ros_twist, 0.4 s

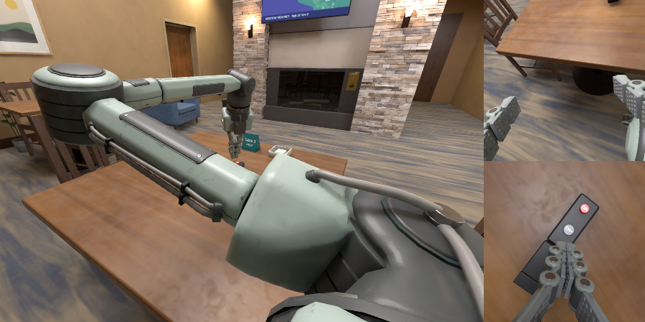R 459 -611 108, 26 -27 -93, -72 -69 0, 0. L 425 36 243, 41 -68 -61, -88 -46 -8, 116. Camera 114 -79 377, 46 -78 -43, -86 -51 0

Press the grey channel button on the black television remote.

right_twist: {linear: {x: 0.050, y: -0.073, z: -0.098}, angular: {x: 0.00, y: 0.00, z: -0.02}}
right_gripper: {position: 0.000}
left_twist: {linear: {x: 0.000, y: 0.000, z: 0.000}, angular: {x: 0.00, y: 0.00, z: 0.00}}
left_gripper: {position: 0.116}
